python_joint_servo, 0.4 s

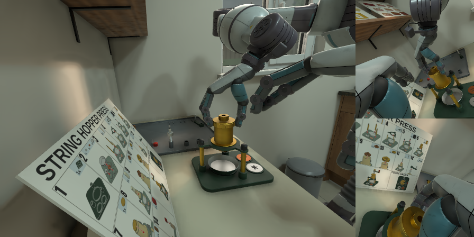R joints 118 31 -111 125 55 -90 121, 594 -28 180, 0 1 -100, 93 -37 0, 60, tips 20 17 153, 34 98 155, 9 98 154. L joints -19 110 15 133 44 2 41, 535 192 234, 26 -36 -90, -51 73 -44, 119, tips 21 14 152, 30 -130 154, 6 -130 154. Torso joints 515. Base. Camera 742 435 344, -1 -95 -30, -100 4 -7
right.servo_j([2.056, 0.538, -1.933, 2.189, 0.957, -1.567, 2.105])
right.gripper.move(0.060)
right.move_thumb(0.020, 0.017, 0.153)
right.move_index(0.034, 0.098, 0.155)
right.move_middle(0.009, 0.098, 0.154)
left.servo_j([-0.331, 1.922, 0.254, 2.323, 0.770, 0.040, 0.708])
left.gripper.move(0.119)
left.move_thumb(0.021, 0.014, 0.152)
left.move_index(0.030, -0.130, 0.154)
left.move_middle(0.006, -0.130, 0.154)
torso.move(0.515)
base.move(0.000, 0.000, 0.000)

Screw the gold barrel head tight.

right.servo_j([2.052, 0.459, -1.933, 2.127, 1.074, -1.703, 2.339])
right.gripper.move(0.045)
right.move_thumb(0.025, 0.036, 0.151)
right.move_index(0.032, 0.088, 0.154)
right.move_middle(0.009, 0.089, 0.152)
left.servo_j([-0.346, 1.919, 0.262, 2.320, 0.769, 0.039, 0.705])
left.move_thumb(0.021, 0.013, 0.152)
torso.move(0.517)
